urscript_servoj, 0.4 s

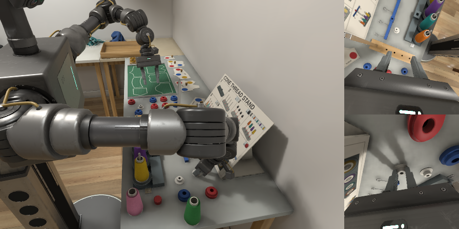R joints 95 21 -129 78 -44 34 -156, 541 -169 21, -27 32 -91, -77 -64 0, 21. L joints 120 54 -110 126 -57 22 -98, 439 232 243, 2 -42 -91, -100 -6 0, 52. Torso joints 698. Base. Camera 291 -661 675, 22 79 -57, 96 -27 1
servoj([1.6502, 0.3668, -2.2480, 1.3669, -0.7713, 0.6001, -2.7293]) # right
rq_move(207) # right
servoj([2.0873, 0.9416, -1.9231, 2.1963, -1.0032, 0.3810, -1.7104]) # left
rq_move(133) # left
set_torso([0.698])
set_base([0.000, 0.000, 0.0000])

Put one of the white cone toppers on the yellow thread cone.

servoj([1.6928, 0.3846, -2.2336, 1.4150, -0.7926, 0.6028, -2.7089]) # right
rq_move(255) # right
servoj([2.0880, 0.9426, -1.9227, 2.1984, -1.0033, 0.3805, -1.7092]) # left
